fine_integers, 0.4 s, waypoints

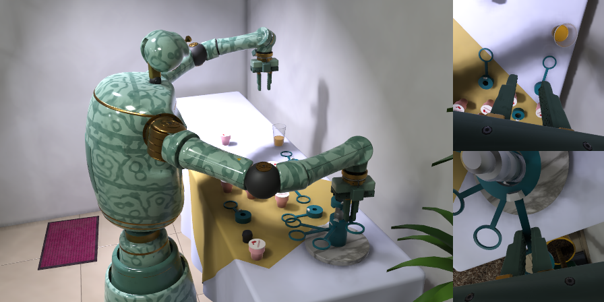R 569 -433 165, -1 0 -100, 99 -16 -1, 9. L 595 383 306, 0 -1 -100, 100 -9 0, 30. Base. Camera -68 -1460 928, 23 87 -43, 96 -27 -2
56901,-43253,16518,-23904,-20358,99,924,59544,38257,30565,23131,21174,-90,3022,0,0,0

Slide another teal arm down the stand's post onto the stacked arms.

56918,-43255,14049,-23869,-20338,-23,0,59542,38254,30558,23132,21174,-91,3022,-3,8,2
